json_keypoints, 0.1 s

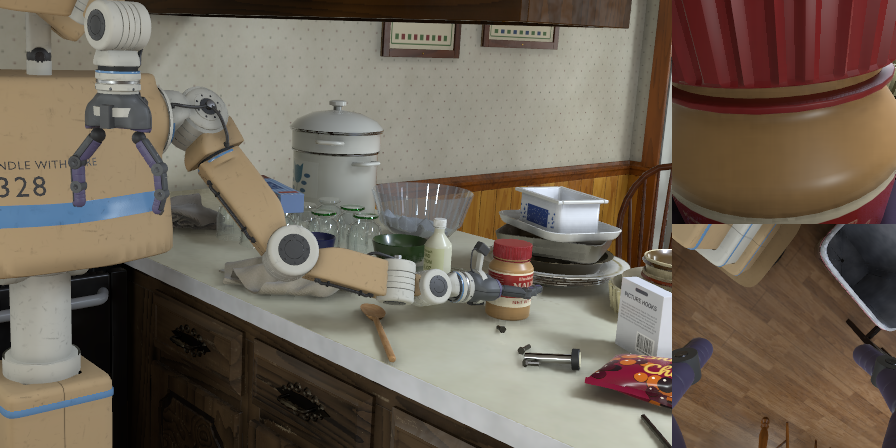R 298 -1 290, 0 0 -100, 79 61 0, 100, tips 0 -59 146, 0 58 147. L 349 843 59, 17 98 -7, 98 -18 -1, 40, tips 0 33 143, 0 -23 142. Camera 1432 -561 527, -75 63 -21, 64 77 4
{"right": {"points": [298.7, -0.7, 409.8, 251.2, -37.5, 289.8, 345.8, 36.1, 289.7], "thumb": [0.0, -58.8, 146.5], "index": [0.0, 57.6, 147.0]}, "left": {"points": [328.0, 725.6, 67.7, 378.5, 838.1, 58.7, 319.3, 848.7, 59.2], "thumb": [0.0, 33.4, 143.4], "index": [0.0, -23.4, 141.8]}}

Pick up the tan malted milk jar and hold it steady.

{"right": {"points": [299.8, 0.8, 417.9, 251.6, -35.8, 298.1, 347.2, 37.1, 297.8], "thumb": [0.0, -59.0, 146.4], "index": [0.0, 58.0, 147.0]}, "left": {"points": [328.5, 722.3, 94.4, 372.9, 835.8, 86.1, 328.2, 844.2, 86.3], "thumb": [0.0, -1.4, 130.9], "index": [0.0, 20.6, 120.8]}}
